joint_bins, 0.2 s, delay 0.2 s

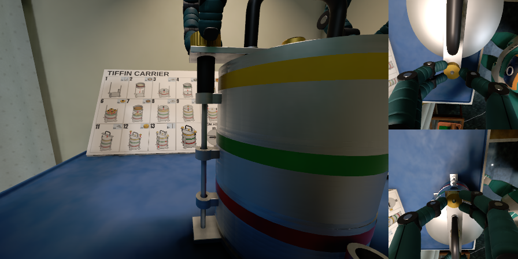R joints 133 65 -78 115 -61 92 58, 392 -102 218, 1 1 -100, -93 -38 -1, 17, tips 0 -18 145, 12 17 146, -12 16 146. L joints 129 55 -65 122 -61 96 -60, 328 56 218, 1 0 -100, -94 -35 -1, 18, tips 0 18 145, 12 -17 146, -12 -17 146. Torso joints 417. Base. Head 16 11. Camera 190 27 153, 94 28 -18, 28 -96 0

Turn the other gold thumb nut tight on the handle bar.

139 128 114 127 132 122 189 33 128 121 130 128 133 130 128 133 130 122 124 135 127 126 135 65 36 128 134 130 128 124 129 128 124 129 128 128 128 128 128 128
